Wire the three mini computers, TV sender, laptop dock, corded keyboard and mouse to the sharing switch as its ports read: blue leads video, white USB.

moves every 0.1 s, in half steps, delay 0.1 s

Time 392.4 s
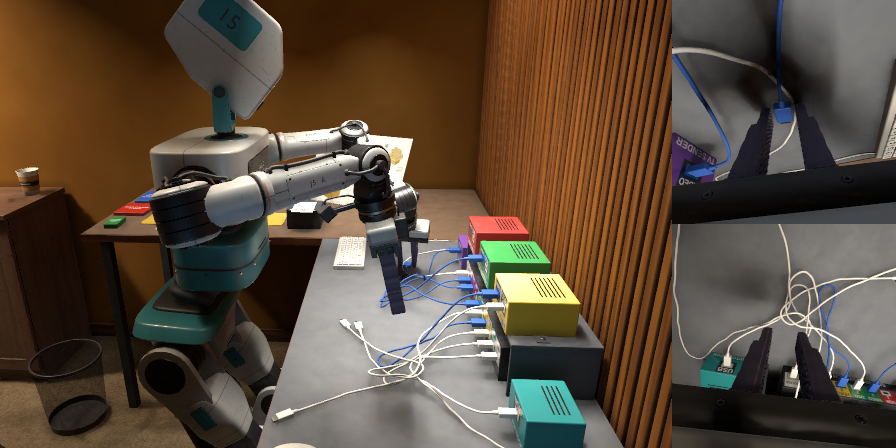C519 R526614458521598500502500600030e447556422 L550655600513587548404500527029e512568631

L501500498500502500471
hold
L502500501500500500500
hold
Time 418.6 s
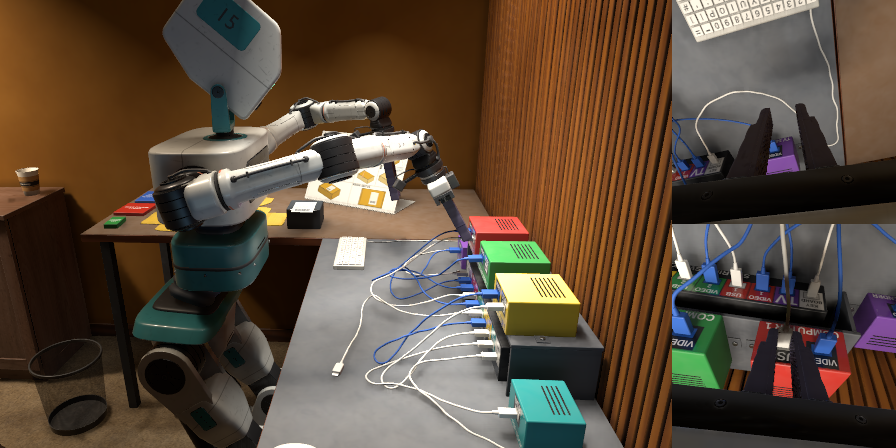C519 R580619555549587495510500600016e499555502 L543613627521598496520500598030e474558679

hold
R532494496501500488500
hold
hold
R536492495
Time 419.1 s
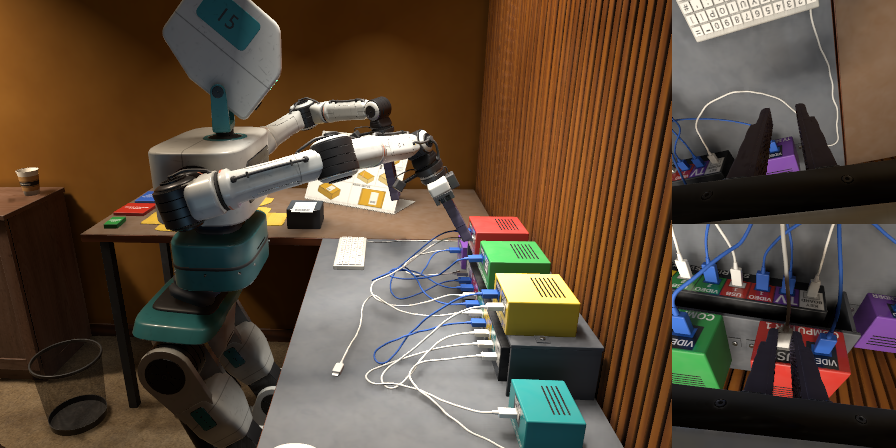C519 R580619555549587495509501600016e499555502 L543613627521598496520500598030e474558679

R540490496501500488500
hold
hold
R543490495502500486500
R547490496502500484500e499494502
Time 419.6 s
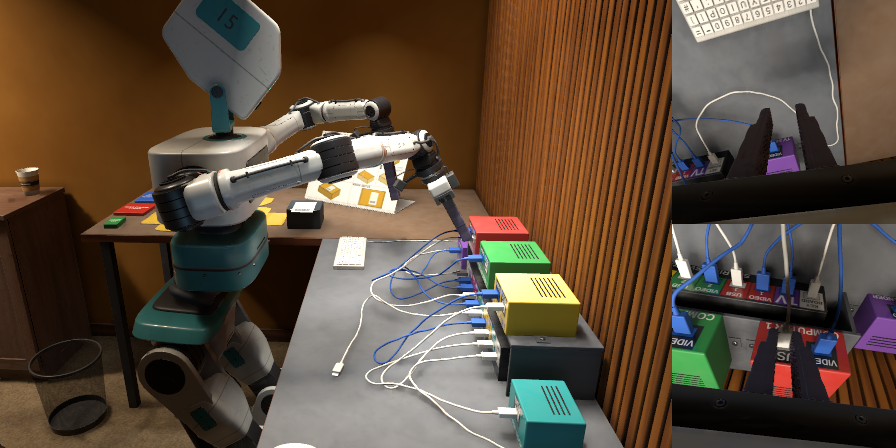C519 R580619555549587495509501600016e499556503 L543613627521598496520500598030e474558679

hold
hold
hold
R532492496503500490500
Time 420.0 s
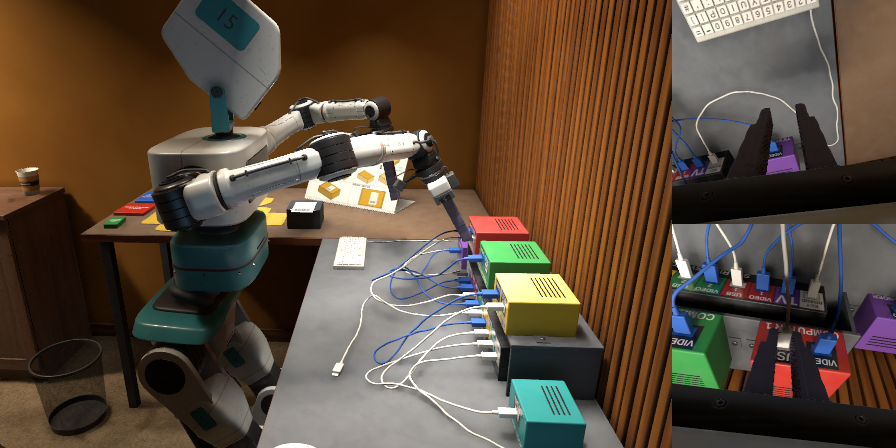C519 R580619555549587495509501600016e498555503 L543613627521598496520500598030e474558679

R517496498503500497500
R508498500502500499500
R500500500502500501500
R498500501
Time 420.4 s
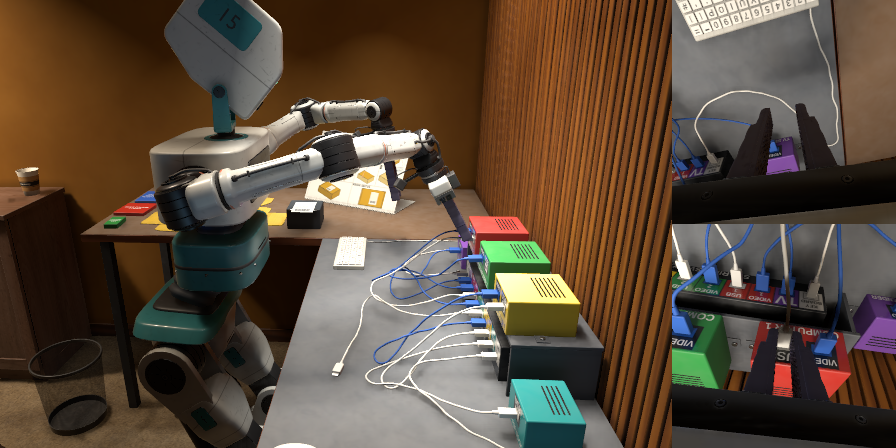C519 R580619555548588495509500600016e499555502 L544614627521598496520500598030e475558679

R493500502
hold
hold
R496500501499500502510
R498500501499500502509
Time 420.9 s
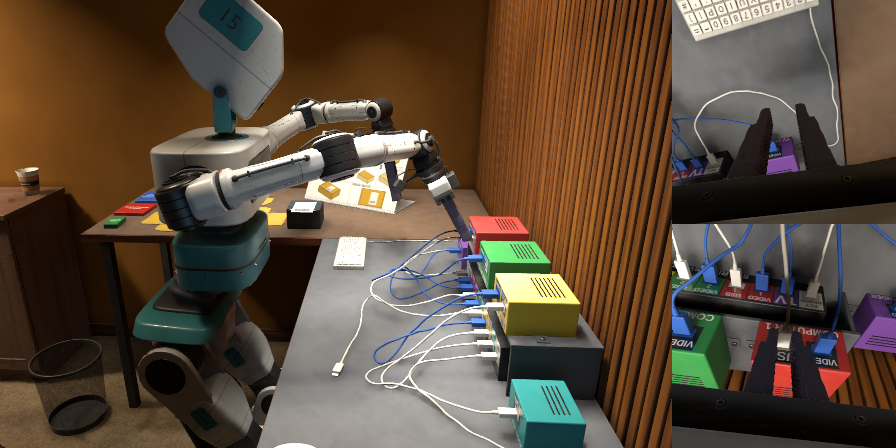C519 R580619555549587496509500600016e499554501 L544614627520598496520500598030e475558679

hold
hold
R498500499
hold
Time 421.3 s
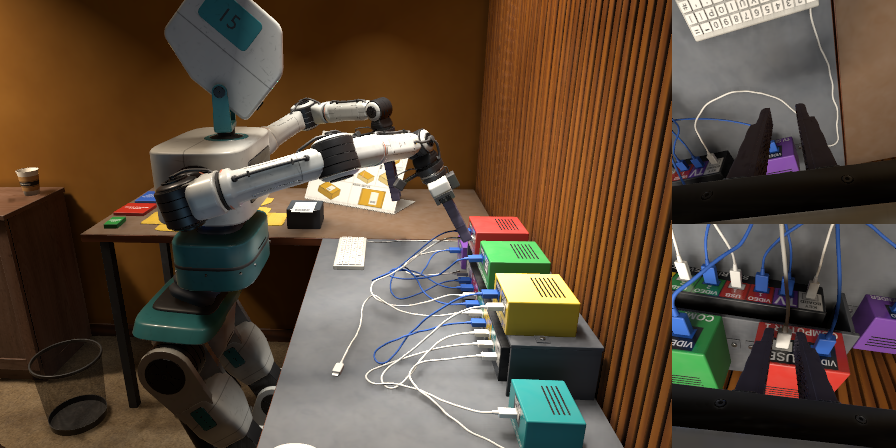C519 R580619556548588496509500600025e499554502 L544614627521598496520500598030e474558679

hold
hold
R487484501
R470466496500502500500
R448464476500514500500
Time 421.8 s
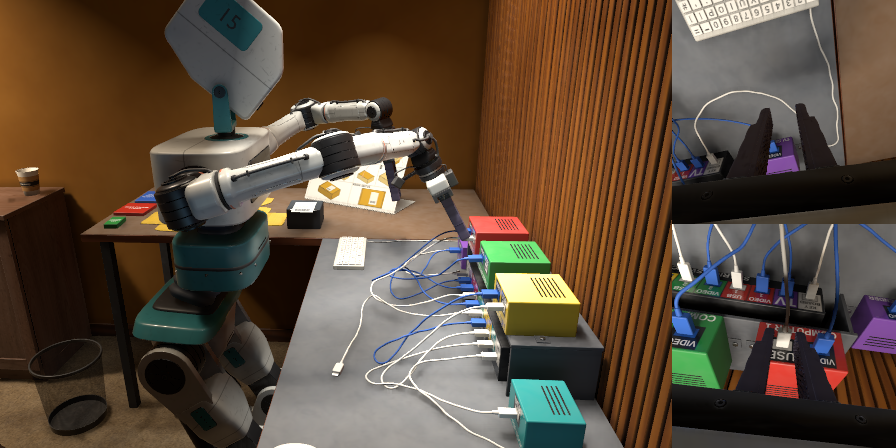C519 R578616556548588496509500600025e498553501 L544614627520598496520500598030e474558679

R431476455501526502506e485452453
R422492434501536504500e481454445
R418506419501544504500e482464444
R415514412501546504500e482474442
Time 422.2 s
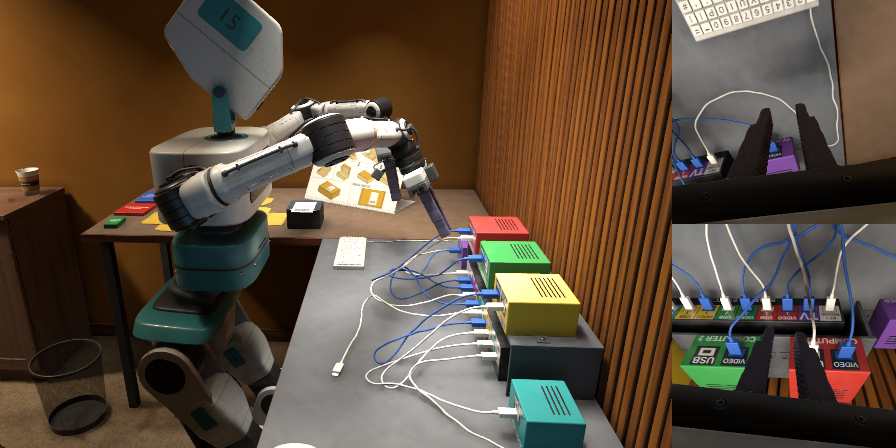C519 R563612544545588486530499595025e495544491 L544614627520598496520500598030e474558679

R415516412499548504500e481478447
R415520412499548504500e482482450
R417524414501546504500e482488450
R417528414501546504500e481492447
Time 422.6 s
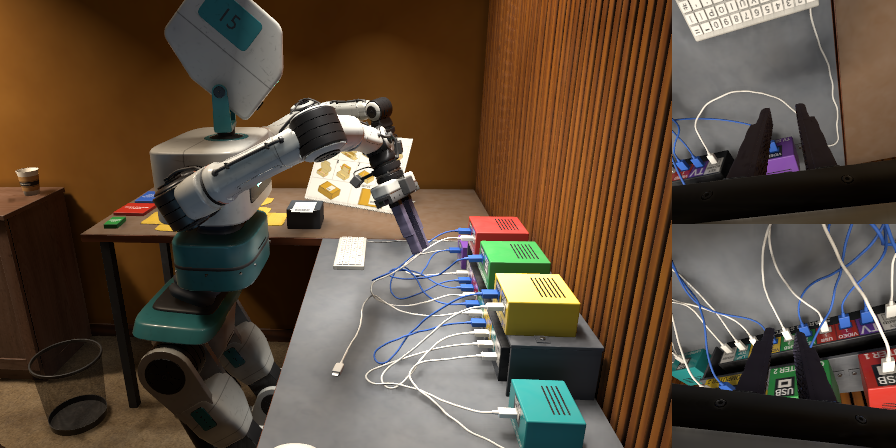C519 R545616525537589473561499579030e491539478 L544614627521598496520500598030e474558679

R417532414501546504500e480498449
R420536417501546502500e481502447
R420540417501546502500e481508447
R420544417501546504500e481512447
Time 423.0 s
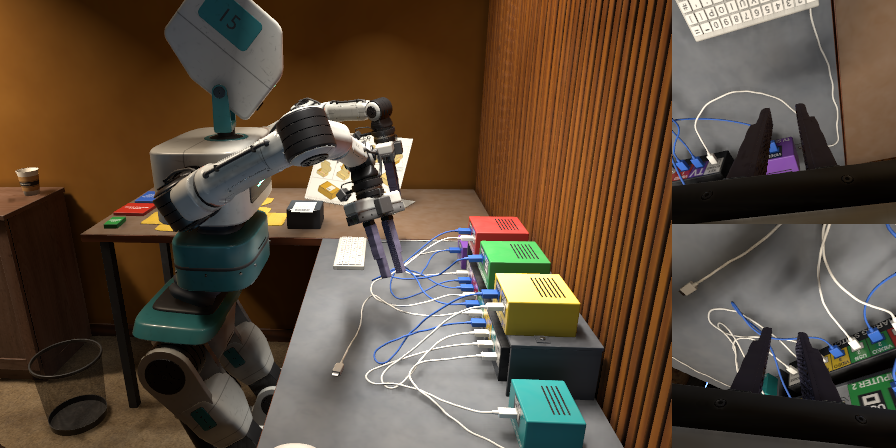C519 R527623507525590464584499555031e487538466 L544614627520598496520500598030e474558679

R422548420501544504500e477516444
R423550422501542502500e475520444
R425550425502542501500e472522441
R428548427502540501500e469524444
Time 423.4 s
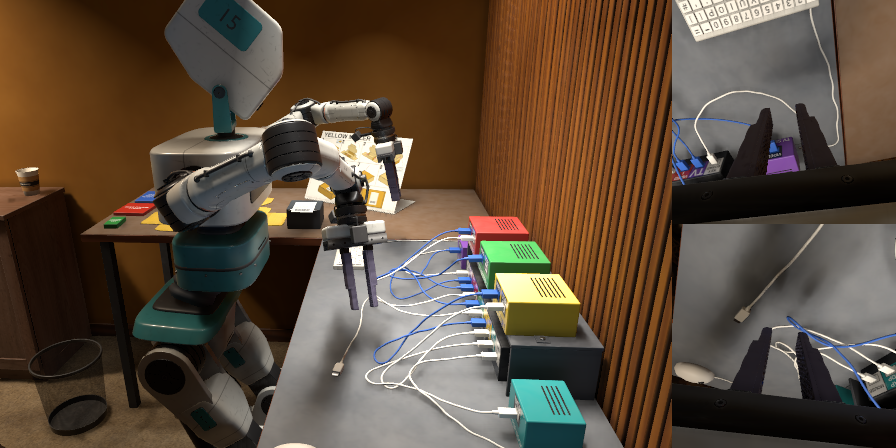C519 R510634489511591459597499525031e482541454 L544614627520598496520500598030e474558679

R436546436501536502500e469528446
R456542455501524502500e480538458
R476538475499512502500e495544472
R490524491
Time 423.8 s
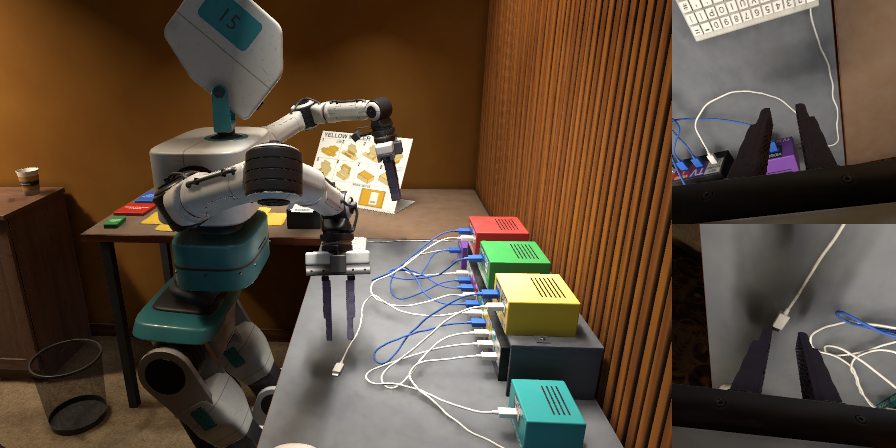C519 R499643477501591459600500502031e475548442 L544614627521598496520500598030e474558679

R498508499500502500500
R502500501
hold
R501502498
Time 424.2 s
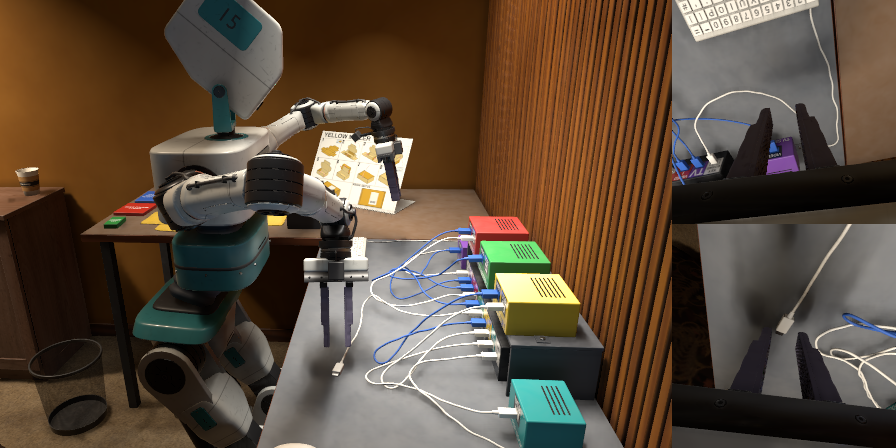C519 R498646477500591459600500501031e476551440 L544614627521598496520500598030e474558679

R502516492500504500500e499522489
R502530484500508500500e498538485
R500538484500508500500e499540487
R502538486500506500500e501538490
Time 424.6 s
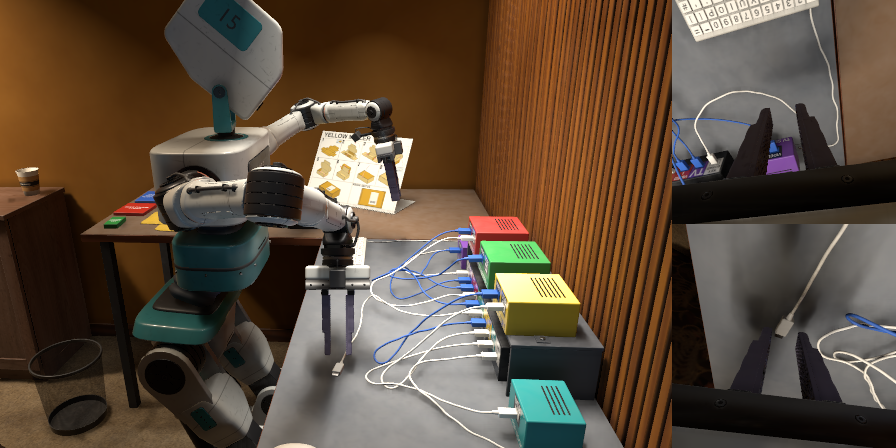C519 R498650474498591459600500497031e475555439 L544614627520598496520500598030e474558679

R502532492e502536492
R501526498e502528494
R500514500
hold
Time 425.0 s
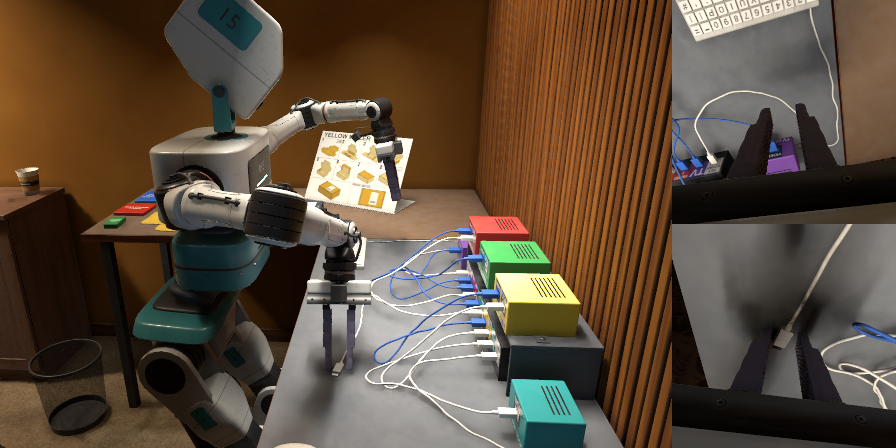C519 R498657473498591459600500495031e476563437 L544614627520598496520500598030e474558679

hold
R500500500500500500469
hold
hold
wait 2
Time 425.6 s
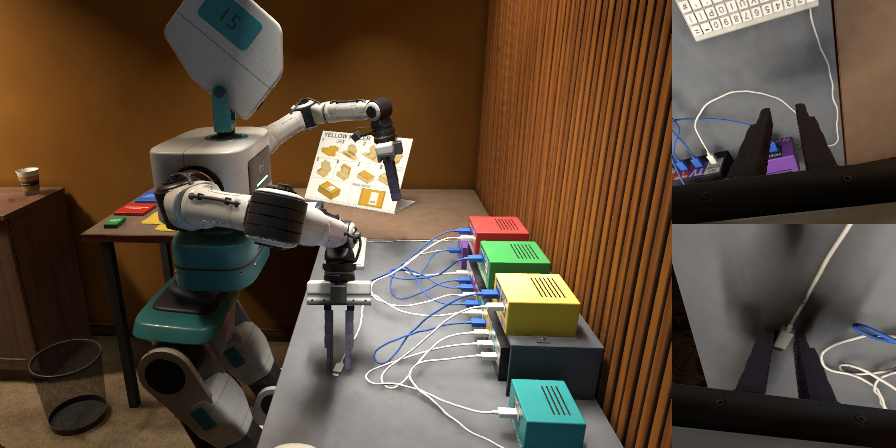C519 R498657473498591459600500495017e476563437 L544614627521598496520500598030e474558679

hold
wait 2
R500480500
R502460501500498500500
R514440510500490500500
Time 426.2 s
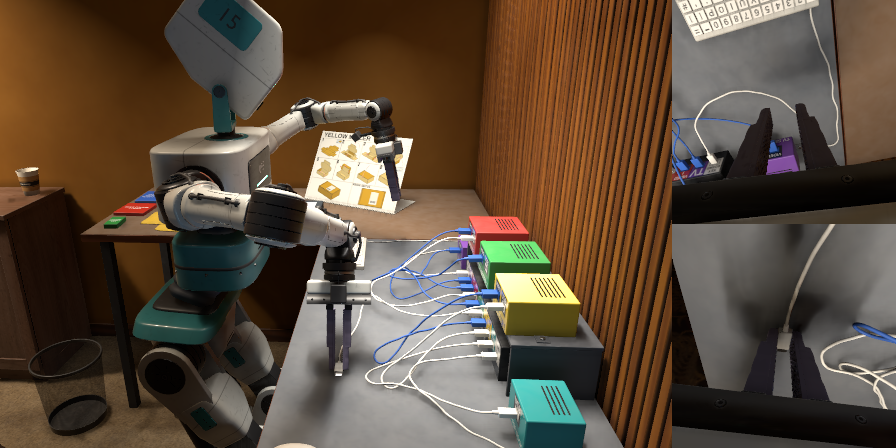C519 R499655473498591459600500495016e475563437 L544614627520598496520500598030e474558679

R532430521500480500500
R554430533498464499500
R570434541498452499500
R577436545498448499500e519464532
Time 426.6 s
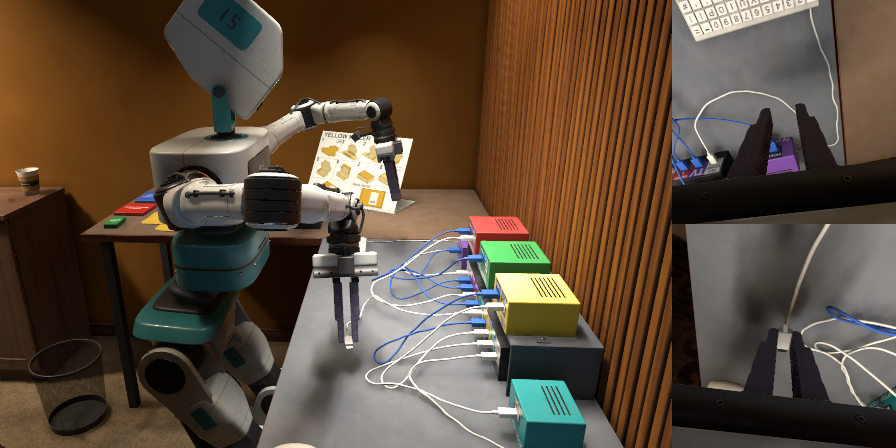C519 R505641477505591459599500511016e475556438 L544614627521598496520500598030e474558679

R579438547498446499500e515464531
R581442548500444500500e511468528
R584446549501444498500
R588452552501442498500
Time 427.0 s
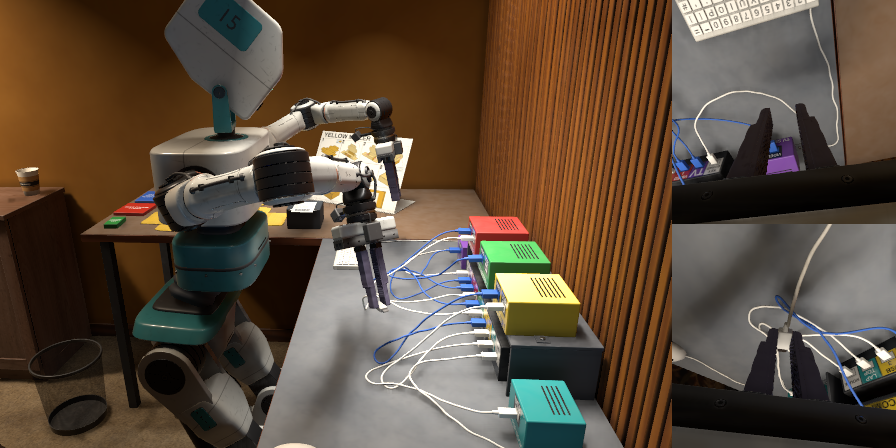C519 R522627488520591464587501550016e479548445 L544614627521598496520500598030e475558679

R587460554499440498500
R589468554499438498500
R591474555499436498500
R591480555501436498500e517506521
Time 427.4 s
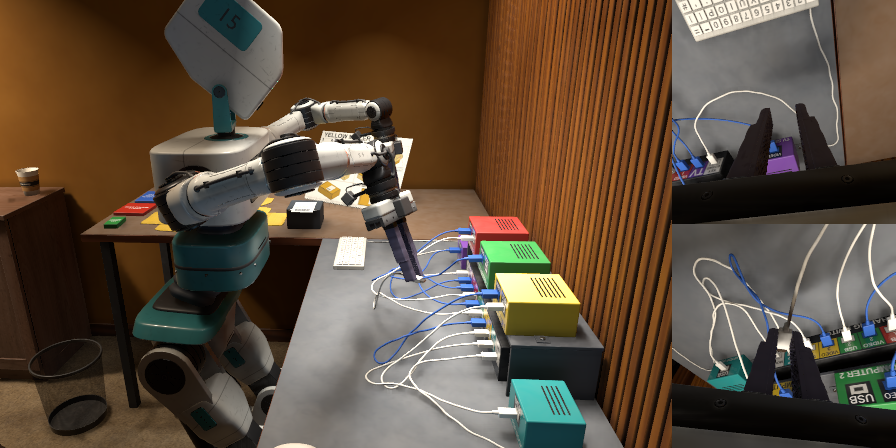C519 R542618499535591476557500582016e482547450 L544614627521598496520500598030e475558679

R590484550501440498500e517508521
R581498540501454498500
R572514525501468498500
R558524509501484498500
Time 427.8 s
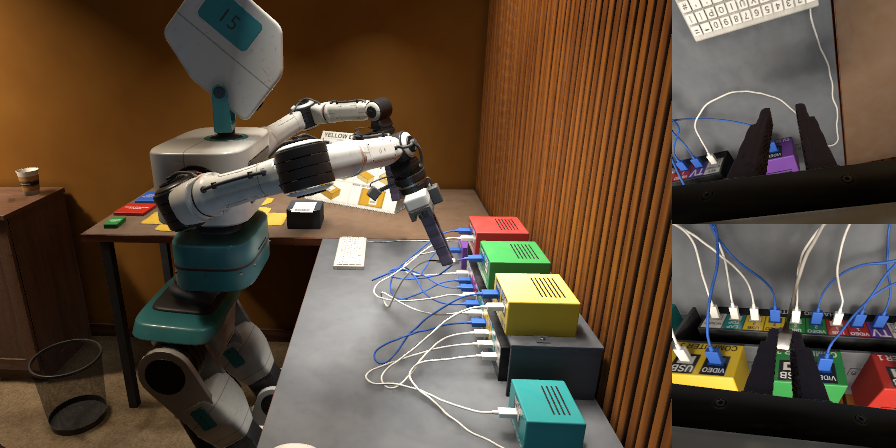C519 R561615510542591492517500598016e487549456 L544614627521598496520500598030e474558679

R544522499
R523512498
hold
hold
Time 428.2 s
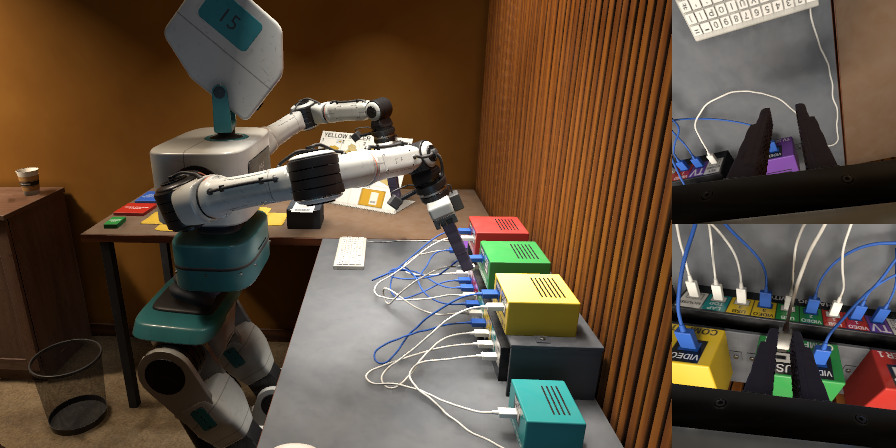C519 R570619512543590495510500599016e490553459 L544614627521598496520500598030e474558679

hold
hold
hold
R509502498500498500500
R517502498
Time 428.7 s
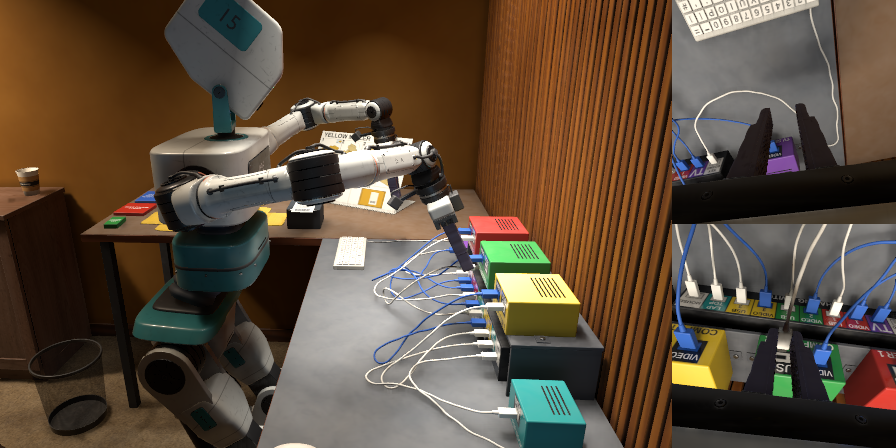C519 R570619511543590495510500599016e490553459 L544614627521598496520500598030e475558679

R516502500501498502500
R515502500
R515500500
R515498498499500498500
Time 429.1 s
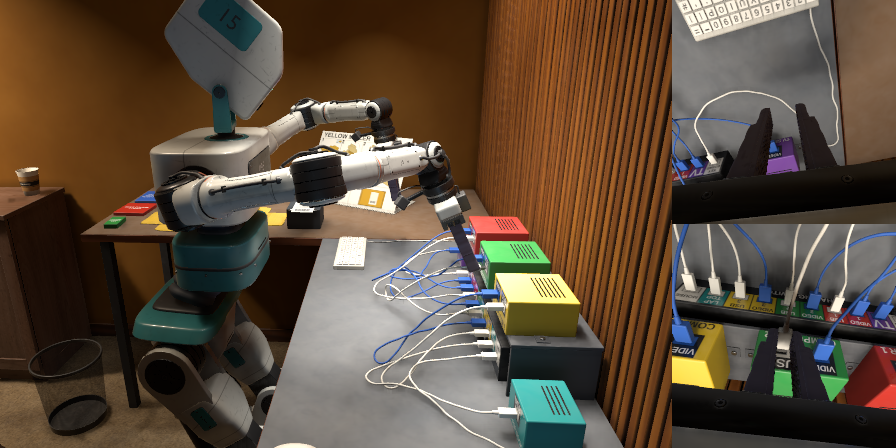C519 R574619511542591497509500600016e492555461 L544614627521598496520500598030e475558679

R519498497
R524498496499500496500
R528496497500500494500
R532496496500500492500e502494507
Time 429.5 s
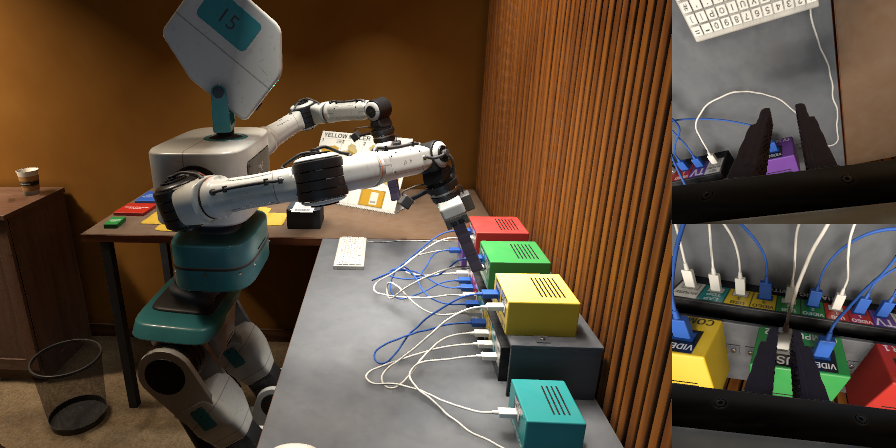C519 R575619511541591496509500600016e493555463 L543614627521598496520500598030e474558679

R532494496
hold
hold
hold
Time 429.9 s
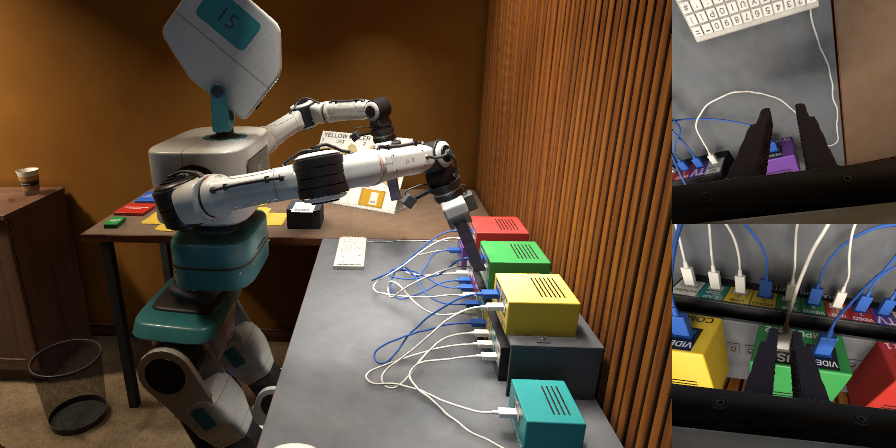C519 R576619511540591496509500600016e493555464 L543613627521598496520500598030e474558679

R517496496500500492500
R511498499500500494500
R504500499501500496500
R500500500501500498510
R498500499500500500509
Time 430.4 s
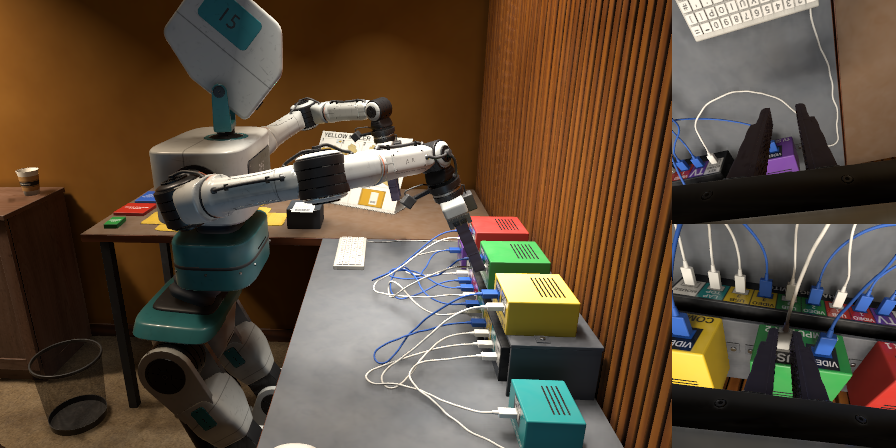C519 R576619511541591496509500600016e493554463 L544614627521598496520500598030e475558679

hold
hold
hold
hold
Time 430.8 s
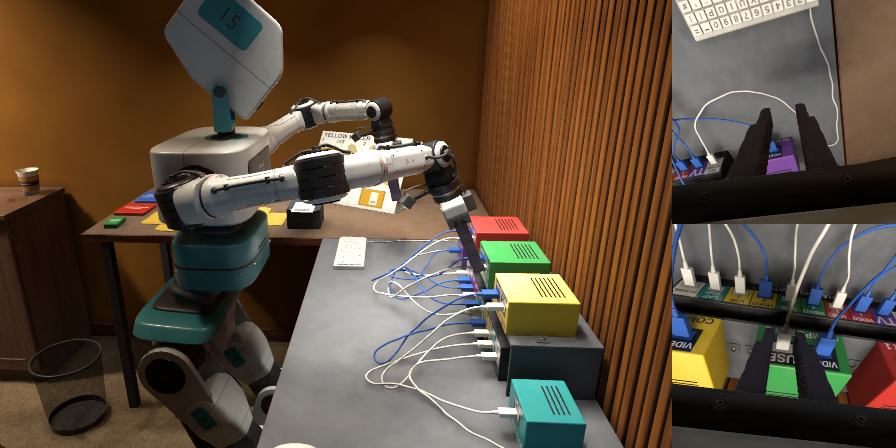C519 R576619511541591496509500600025e493554463 L544614627521598496520500598030e475558679

hold
hold
R487482501
R472464497
R449462472501498502500
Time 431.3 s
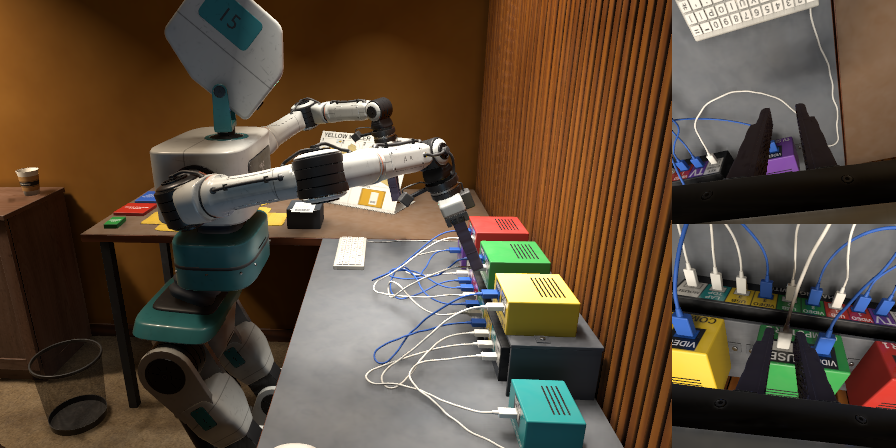C519 R574616511541591496509500600025e492554463 L544614627520598496520500598030e474558679

R432472445500498506500
R425488423501498511500e442490421
R422500411501496513540e433500416 L500500500500500500540
R419506407501496513540e430510420
